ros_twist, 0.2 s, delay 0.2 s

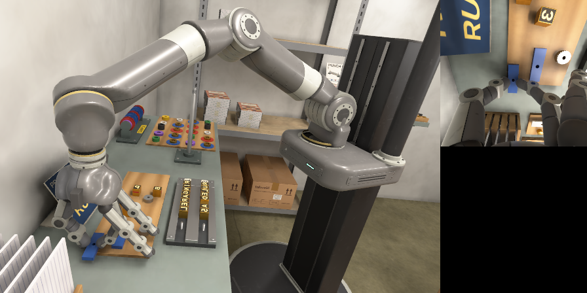R 743 143 34, 0 0 -100, -94 34 0, 11, tips 0 -20 175, 30 116 164, 0 15 176, -30 116 165. Base. Camera 726 636 463, -40 -83 -39, -91 38 13

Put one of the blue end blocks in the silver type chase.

twist: {linear: {x: 0.010, y: 0.012, z: 0.003}, angular: {x: 0.00, y: 0.04, z: 0.00}}
gripper: {position: 0.019}
thumb: {thumb_x: 0.000, thumb_y: -0.016, thumb_z: 0.000}
index: {index_x: 0.000, index_y: 0.000, index_z: 0.000}
middle: {middle_x: 0.000, middle_y: 0.016, middle_z: 0.001}
ring: {ring_x: 0.000, ring_y: 0.000, ring_z: 0.000}
cmd_vel: {linear: {x: 0.000, y: 0.000}, angular: {z: 0.00}}
